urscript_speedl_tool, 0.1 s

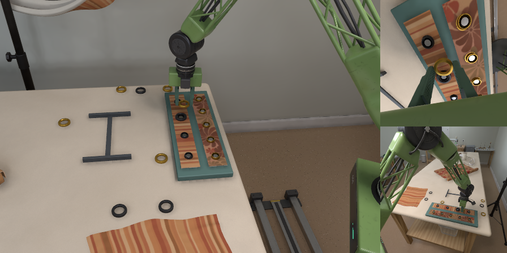R 6 729 1045, -1 100 0, 100 1 3, 40. Base. Camera 784, 2 62 78, 100 -4 0

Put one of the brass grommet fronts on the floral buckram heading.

speedl(in_tool([-0.035, 0.197, 0.010, -0.02, 0.07, -0.25]), a=5)
rq_move(175)
set_base([0.000, 0.000, 0.00])
